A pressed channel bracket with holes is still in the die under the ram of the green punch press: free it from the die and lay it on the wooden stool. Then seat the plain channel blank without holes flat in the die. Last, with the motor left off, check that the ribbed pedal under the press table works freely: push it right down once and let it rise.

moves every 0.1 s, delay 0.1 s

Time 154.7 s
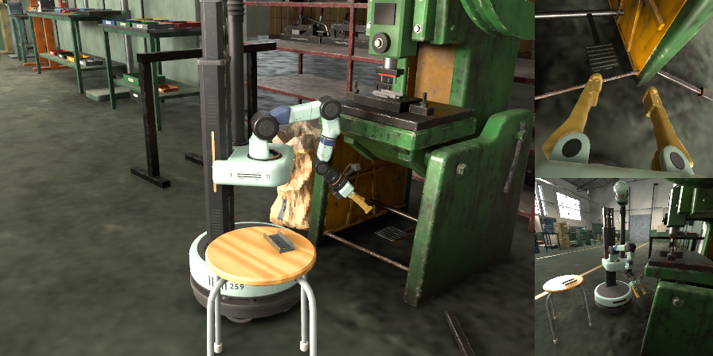C521 R587682657573568509512500401066e549590653

R500522500e500522499
R500522500e500522499
R499523500e500523499
R499523500e500522499
R500523500e500523499
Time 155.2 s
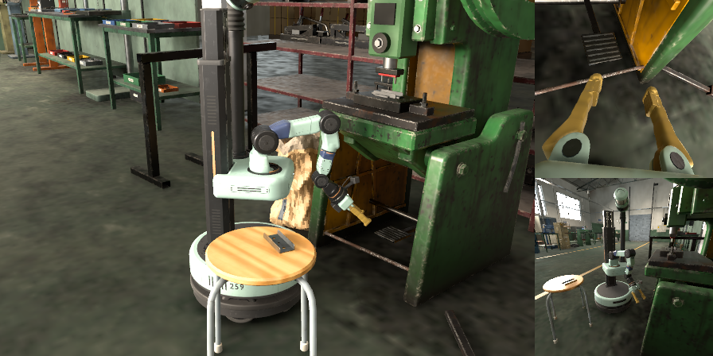C521 R587694657573568509512500401066e549602653

R500522500e500522499
R500521500e500520499
R500517500e499517499
R500512500e499512499
R500506500
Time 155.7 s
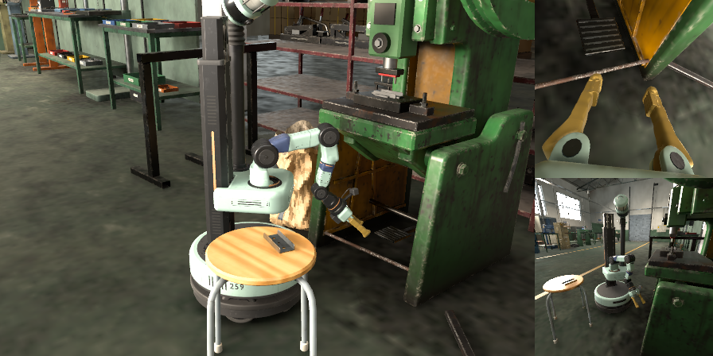C521 R587705657572568509512500401066e549613653

hold
hold
hold
R501501501500500500460
R507502504500500500460
R515504509500501499460
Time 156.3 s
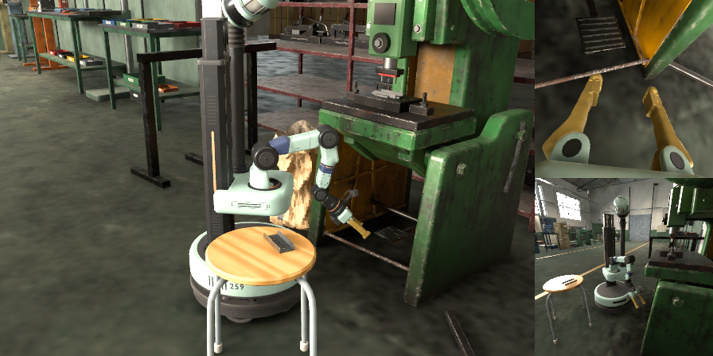C521 R587706657573568509512500401066e549615653

R525506516501502498500
R534508522501502498460
R539510525500502498460
R539510526500502498474
R533511523501502498500
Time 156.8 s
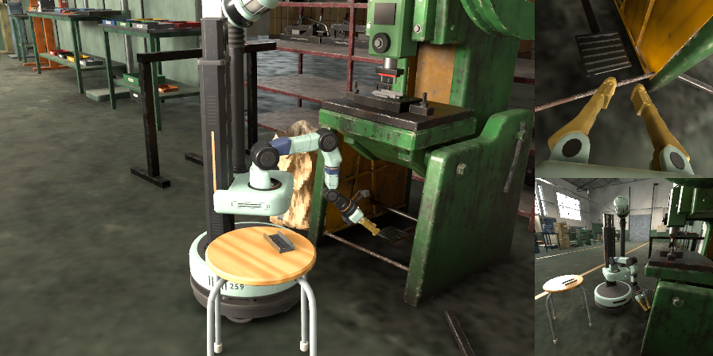C521 R602710666575566507509500400026e548620659

R526513518
R517517512500501499500
R509519507
R503520503
R500521500
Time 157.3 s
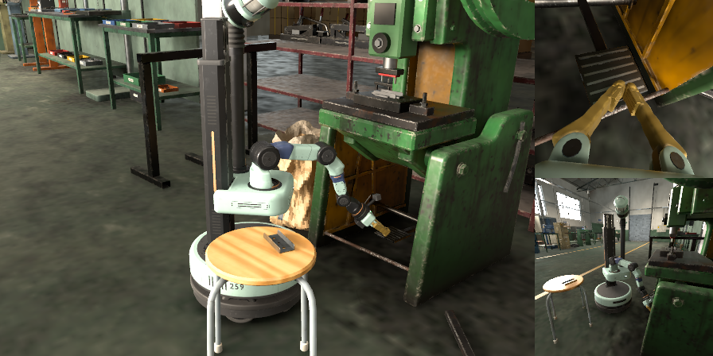C521 R614718674577564505506500400000e547636663

R499524499500499501500
R498524499
R498521499
R498519499
R498517499
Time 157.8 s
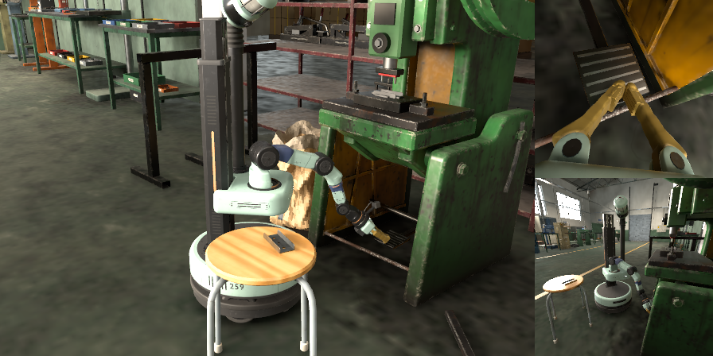C521 R614724674578563506507500400000e546643663

R497516498
R497516498
R497516498
R497516498
R497515498
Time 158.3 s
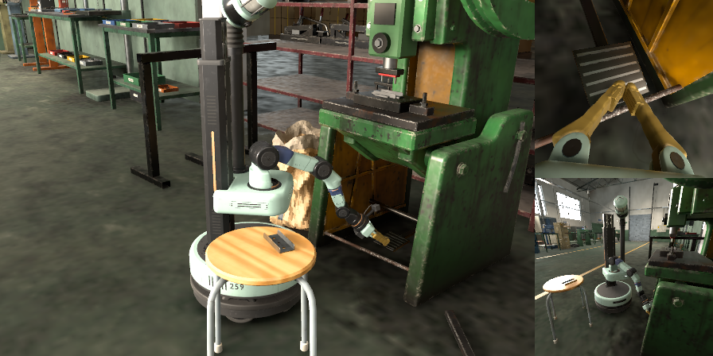C521 R614727674578563506507501400000e545646662

R497515498
hold
R497514498
hold
hold
R497510498
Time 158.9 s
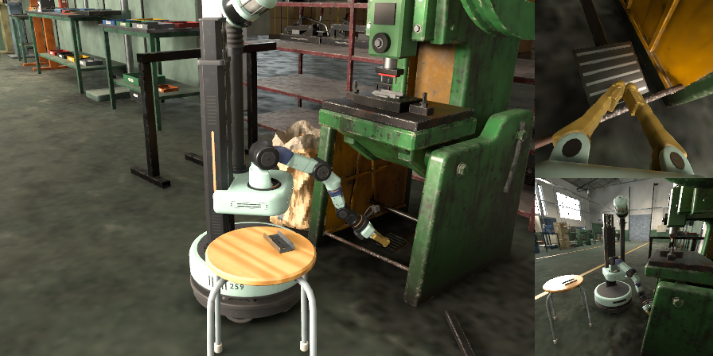C521 R614728674578563506507501400000e545648662

R497505498
R498498499
R498493499
R499490500
R499489500
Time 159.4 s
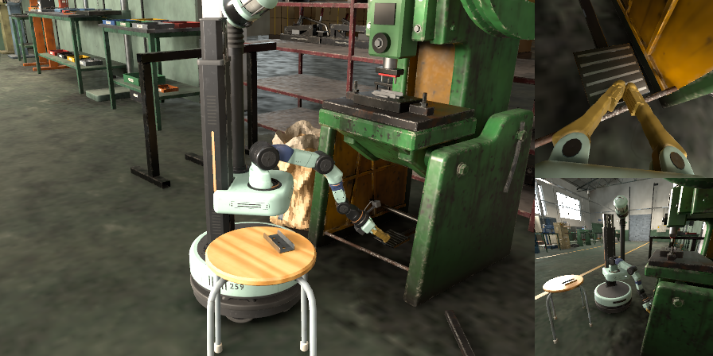C521 R614722674577563506507500400000e546641663

R500487500
R500486500
R500489500
R501489500
R500494500
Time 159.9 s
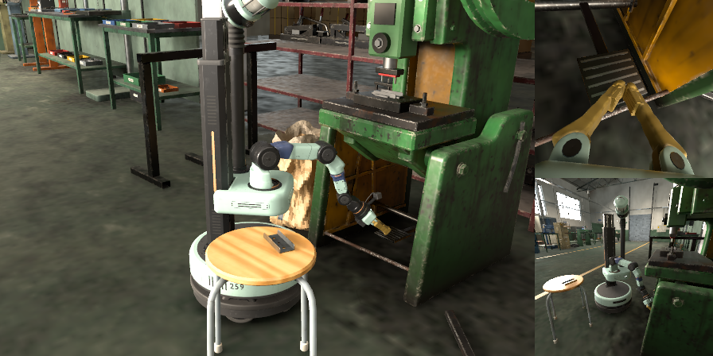C521 R614715674576564505507500400000e548632663

hold
hold
hold
R497497498500500500540
R493494495500500500540
R485490489500499500540
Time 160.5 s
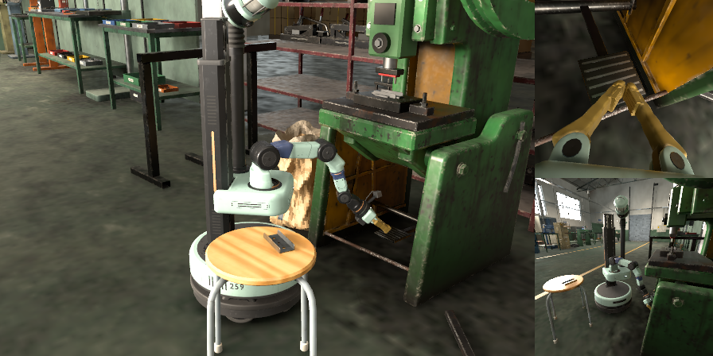C521 R614713674576564505507500400000e548629663

R476488483500499501540
R467489478500498502540
R462492475500498503540
R461494475500498503540
R464494477499498502540
